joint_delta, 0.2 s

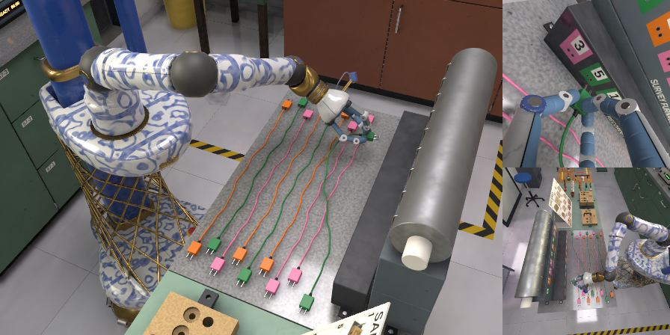R joints -8 69 63 103 43 -65 -5, 540 453 873, 76 35 -55, 58 -73 35, 9, tips 0 -18 146, 1 1 138, -15 11 146. Torso joints 492. Base. Camera 1103 -331 1754, -55 40 -73, 64 77 -6

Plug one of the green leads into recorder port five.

R467524484449510480508491t500512494i502501501m511485492 B500500500
